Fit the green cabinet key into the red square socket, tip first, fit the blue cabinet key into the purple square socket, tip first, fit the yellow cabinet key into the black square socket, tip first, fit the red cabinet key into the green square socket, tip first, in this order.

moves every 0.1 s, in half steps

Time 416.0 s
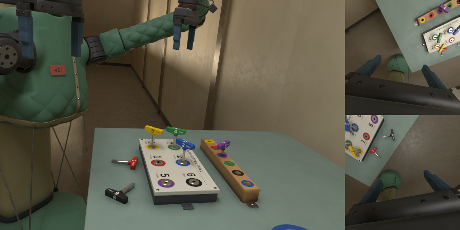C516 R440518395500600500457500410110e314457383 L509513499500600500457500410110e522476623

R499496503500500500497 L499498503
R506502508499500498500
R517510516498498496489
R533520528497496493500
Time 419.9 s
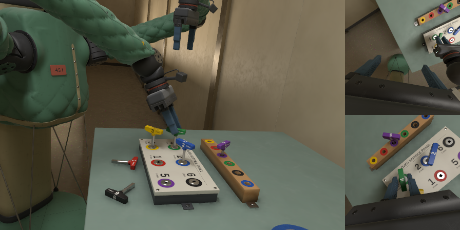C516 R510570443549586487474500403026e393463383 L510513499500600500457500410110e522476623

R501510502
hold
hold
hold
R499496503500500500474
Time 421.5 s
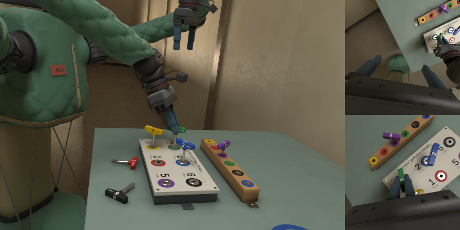C516 R510569443549587487474501403012e393463383 L510513499500600500457500410110e522476623

R496468491498506501500e499496503
R492470484500512500500e496498500
R489478472500520500500e495500498
R485484465500526500500
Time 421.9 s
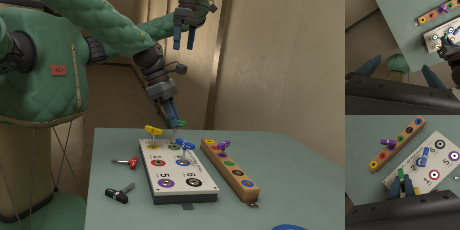C516 R509564440548587484468500405012e389460383 L510513499500600500457500410110e522476623

R482492458500532500500
R479494452500536500500e498520487
R479494450498538501500e497538475
R480496448498538501500e499532480
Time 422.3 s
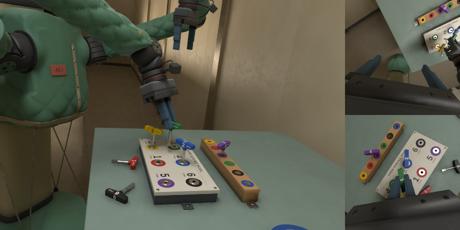C516 R505563431542587474447500415012e386463380 L510513499500600500457500410110e522476623

R480496448497538499500
R479496450499536498500
R478498459500532500500
R481502465500530500500
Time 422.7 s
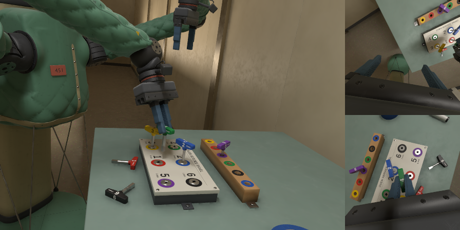C516 R501563419533587463425501434012e383464379 L509513499500600500457500410110e522476623

R487506473498522501500
R491510480498516501500
R495510489498510501500
R496508497
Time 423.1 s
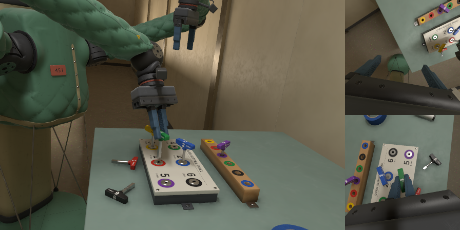C516 R499565414528586458417500444012e384464379 L510513499500600500457500410110e522476623

R498504501
hold
R499500503
hold
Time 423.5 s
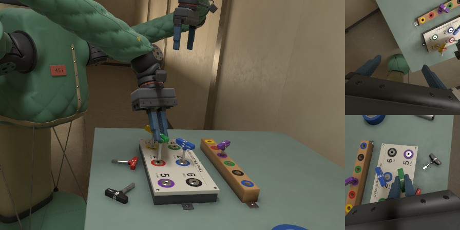C516 R499566414528586458417499444012e385464379 L509513499500600500457500410110e522476623

hold
hold
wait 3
R498498501502500499500
hold
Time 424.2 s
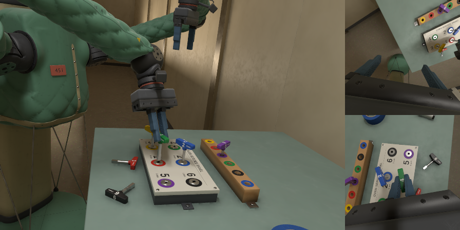C516 R499566414528586458417500444012e384465379 L510513499500600500457500410110e522476623

R498500501501502497500
R499502503
R499504503500500500500
R499504503
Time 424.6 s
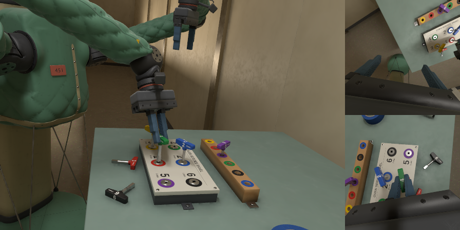C516 R499567414528586459417501445012e385465379 L510513499500600500457500410110e522476623

R499504503
R497504504
R498508501e515516495
R498508501
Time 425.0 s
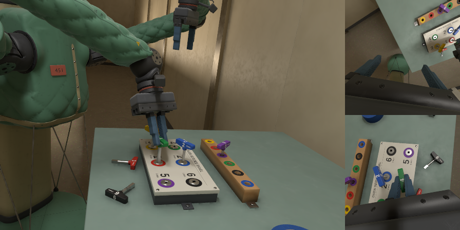C516 R499569414528586459417501445012e385466378 L510513499500600500457500410110e522476623

R498506501
R499506503
R499504503
R499498503
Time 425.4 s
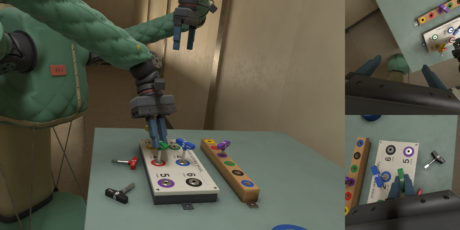C516 R499571414528586458417501445012e386467378 L509513499500600500457500410110e522476623

hold
hold
R498496501500500500524
hold
hold
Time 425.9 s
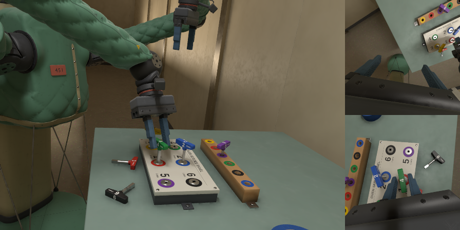C516 R499571414528587459417501445036e386467378 L510513499500600500457500410110e522476623

hold
hold
hold
R498486505
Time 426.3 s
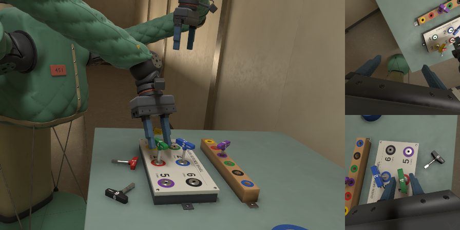C516 R499571414528587459417501445036e386467378 L510513499500600500457500410110e522476623

R497472508
R498450510
R501434511500496500500
R513430514500492500500
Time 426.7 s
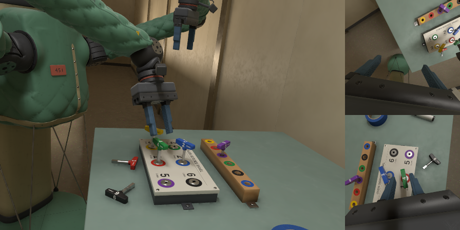C516 R499560416529587459418501443036e383463379 L509513499500600500457500410110e522476623

R529440515500488500500e513492509
R545470516500482500500
R554500516500478500500
R551524514498480501500
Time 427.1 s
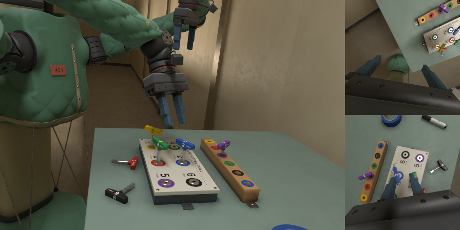C516 R509556418534587463426501433036e386462381 L510513499500600500457500410110e522476623

R541530512498484501500
R524526509500488500500
R512518506
R504508503
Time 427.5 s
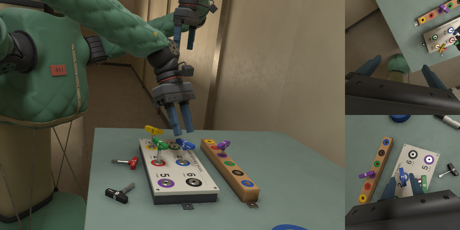C516 R514562419536587465430500428036e392464382 L510513499500600500457500410110e522476623

hold
hold
hold
R500502500500500500497
R500510500500500500493
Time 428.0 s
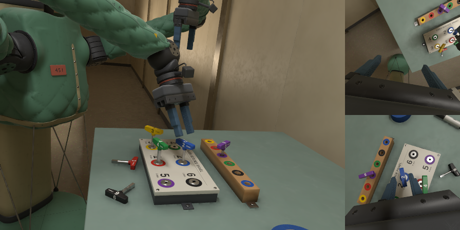C516 R514562419536587465430500428034e392465382 L510513499500600500457500410110e522476623

R503520496
R505526496500500500497
R505528496
R503526496
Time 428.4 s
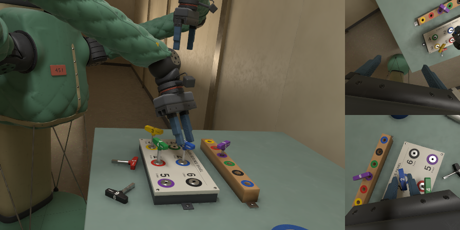C516 R515569418536587466430500428026e395467381 L510513499500600500457500410110e522476623

R502516499
R500506500e516518497
R499500503
hold
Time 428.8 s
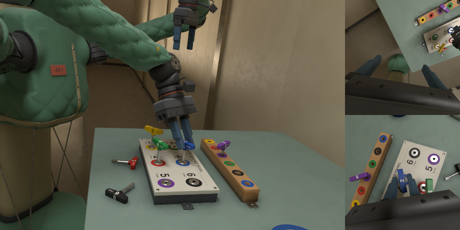C516 R515571418536587466430500428026e395469381 L510513499500600500457500410110e522476623

hold
R498498501500500500474
hold
hold
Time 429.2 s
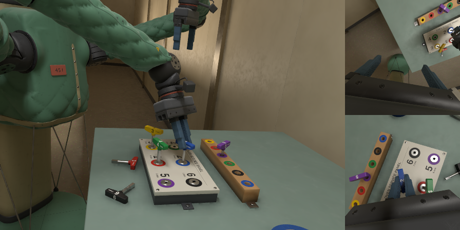C516 R515571418536587466430500428012e395469381 L510513499500600500457500410110e522476623

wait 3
R499492503
R499486503
R498476501499498498500
R497470499
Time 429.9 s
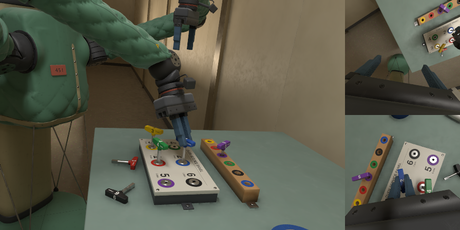C516 R515568418536587466431501428012e395468381 L510513499500600500457500410110e522476623

R495466494500494500500
R493470486498488501500
R490478474500478500500
R485486465500472500500
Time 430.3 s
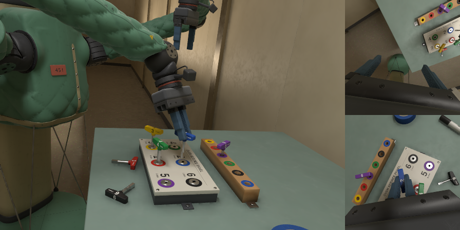C516 R514563414540587470440500420012e388467379 L510513499500600500457500410110e522476623

R482490458500468500500
R481494456500464500500e448540465
R482496453500462500500e444546462
R482496453500462500500
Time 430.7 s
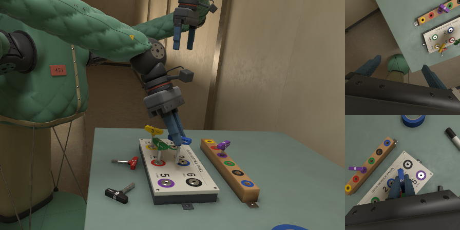C516 R510563404546587481462500407012e374474371 L509513499500600500457500410110e522476623

R481494456500464500500
R481496456500464500500
R482498458500466500500
R485502463500468500500
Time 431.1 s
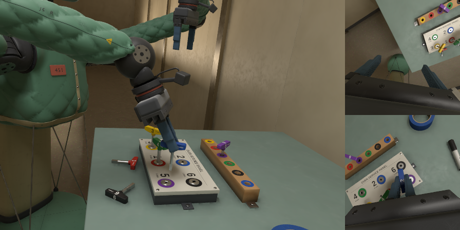C516 R507563394549587494486501401012e362481366 L509513499500600500457500410110e522476623

R488506475500476500500
R491508482500484500500
R494508492500490500500
R496506497
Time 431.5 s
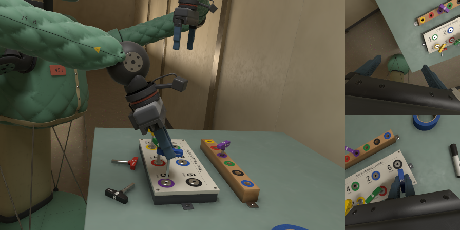C516 R505565391549587499497501400012e358486364 L510513499500600500457500410110e522476623

R498504501
R499504503
hold
hold
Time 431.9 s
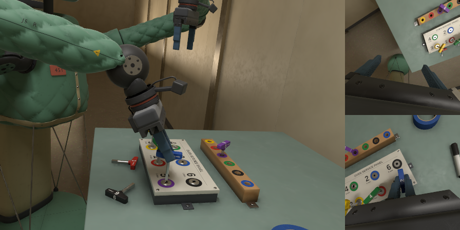C516 R505566391549587499497501400012e358487364 L509513499500600500457500410110e522476623

R496496502
hold
R499496503
hold
